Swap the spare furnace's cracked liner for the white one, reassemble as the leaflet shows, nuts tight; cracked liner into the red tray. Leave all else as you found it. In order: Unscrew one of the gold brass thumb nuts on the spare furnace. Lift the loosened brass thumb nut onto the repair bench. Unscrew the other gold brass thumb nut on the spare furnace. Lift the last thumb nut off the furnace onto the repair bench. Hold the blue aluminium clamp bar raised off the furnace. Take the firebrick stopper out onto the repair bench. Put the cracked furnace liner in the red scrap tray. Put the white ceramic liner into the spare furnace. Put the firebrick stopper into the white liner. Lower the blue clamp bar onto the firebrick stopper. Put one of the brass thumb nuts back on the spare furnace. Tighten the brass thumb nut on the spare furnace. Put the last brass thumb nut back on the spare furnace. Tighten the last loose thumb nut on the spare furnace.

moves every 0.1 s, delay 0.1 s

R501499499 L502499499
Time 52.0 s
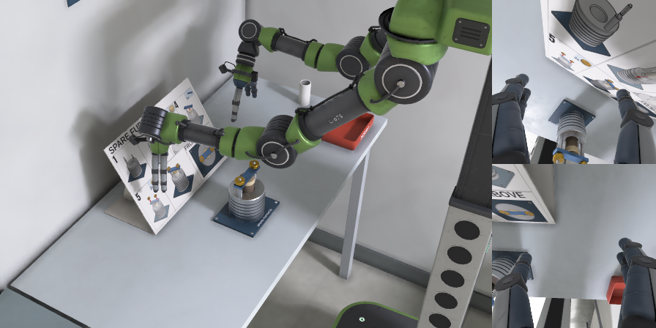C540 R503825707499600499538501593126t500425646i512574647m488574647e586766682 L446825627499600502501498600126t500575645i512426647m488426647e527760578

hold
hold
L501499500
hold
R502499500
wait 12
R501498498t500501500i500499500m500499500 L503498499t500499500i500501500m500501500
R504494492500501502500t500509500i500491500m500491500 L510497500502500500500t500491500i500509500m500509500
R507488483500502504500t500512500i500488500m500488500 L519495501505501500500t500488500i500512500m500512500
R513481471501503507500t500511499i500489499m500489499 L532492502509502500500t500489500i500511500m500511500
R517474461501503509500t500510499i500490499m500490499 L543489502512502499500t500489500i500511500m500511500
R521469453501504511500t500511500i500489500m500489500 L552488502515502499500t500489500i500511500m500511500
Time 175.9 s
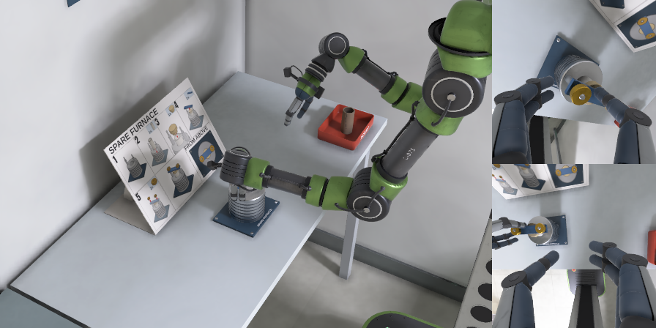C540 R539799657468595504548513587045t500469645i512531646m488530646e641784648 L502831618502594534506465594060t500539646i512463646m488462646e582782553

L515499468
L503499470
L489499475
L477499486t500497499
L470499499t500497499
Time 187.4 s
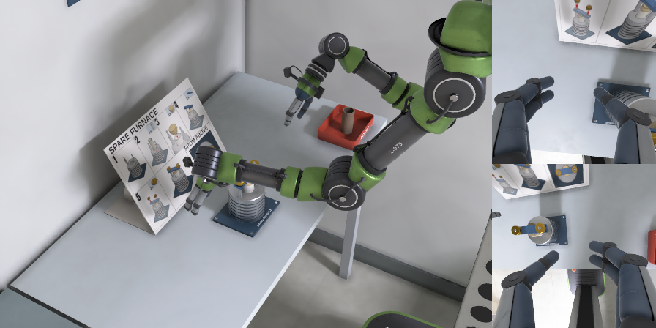C540 R539800657468595504548513587045t500469645i512531646m488530646e641784648 L473832602470594513547503588059t500539646i512463647m488462646e565774556

hold
hold
hold
hold
L502498500
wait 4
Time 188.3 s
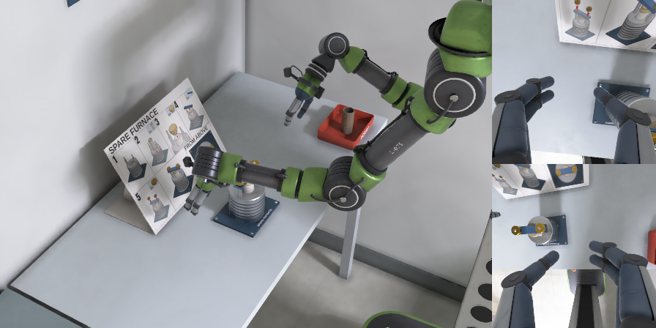C540 R539800657468595504548513587045t500469645i512531646m488530646e641784648 L473832602470594513547503588059t500539646i512463647m488462646e566774556

hold
hold
hold
hold
hold
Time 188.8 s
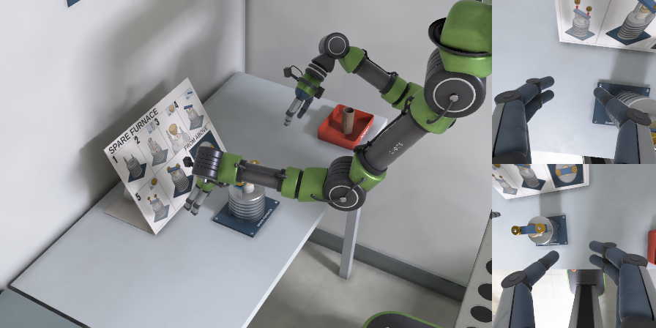C540 R539800657468595504548513587045t500469645i512531646m488530646e641784648 L473832602470594513547503588059t500539646i512463647m488462646e566774556

done
